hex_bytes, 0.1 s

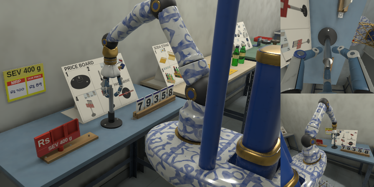R -130 501 1249, 0 100 0, 43 0 -90, 30, tips 0 -23 147, 20 12 147, -20 12 146. Base. Camera 664, 1 37 93, 100 -2 0

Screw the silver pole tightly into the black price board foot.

800800800800800800D6180081A8007E67F380081D7EA801800800800
